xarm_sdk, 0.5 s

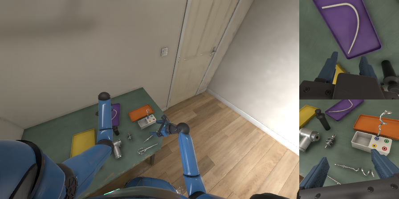R 466 12 169, 29 72 -63, 93 -38 0, 94. L 566 423 146, 8 25 -96, -39 -88 -26, 50. Base. Camera 110 9 843, 68 8 -73, 11 -99 0
right.set_servo_cartesian([466.1, 12.2, 168.5, -179.6, -51.1, 67.5])
right.set_gripper_position(849)
left.set_servo_cartesian([565.7, 423.4, 146.4, -164.6, 1.7, -23.7])
left.set_gripper_position(456)
base.move(0.0, 0.0, 0.0)

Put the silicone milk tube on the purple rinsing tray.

right.set_servo_cartesian([466.3, 12.3, 168.4, -179.6, -51.1, 67.5])
left.set_servo_cartesian([564.5, 419.2, 202.4, -164.9, 2.0, -23.6])
base.move(0.1, -0.1, 0.0)
